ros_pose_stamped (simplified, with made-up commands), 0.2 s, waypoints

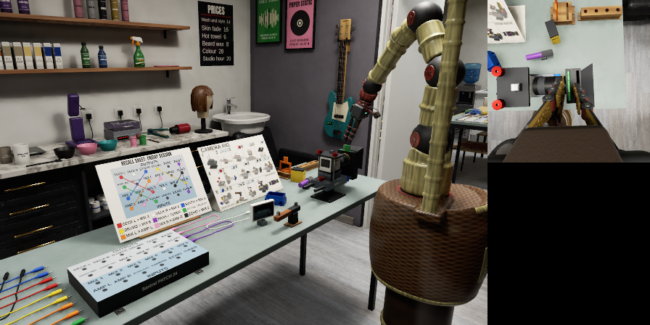R 457 -315 264, 34 -3 -94, -10 -99 -1, 19. Base. Camera -240 1340 629, 61 -74 -27, -77 -64 -1
pose: {position: {x: 0.4571, y: -0.3146, z: 0.2638}, orientation: {x: 0.984, y: -0.051, z: 0.171, w: 0.004}}
gripper: {position: 0.0190}
base: {forward: 0.0000, left: 0.0000, turn_left: 0.000}

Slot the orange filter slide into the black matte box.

pose: {position: {x: 0.4791, y: -0.3139, z: 0.2829}, orientation: {x: 0.984, y: -0.050, z: 0.169, w: 0.004}}
gripper: {position: 0.0240}
base: {forward: 0.0000, left: 0.0001, turn_left: 0.000}
